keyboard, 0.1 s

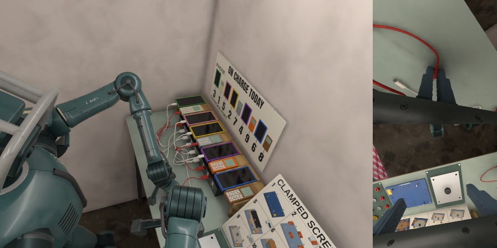R 32 599 222, 0 100 0, -33 0 94, 110. L 6 851 542, 21 94 26, -79 0 61, 8. Base. Camera 866, 6 67 74, 100 -9 0

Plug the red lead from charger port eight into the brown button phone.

L> r2 x8
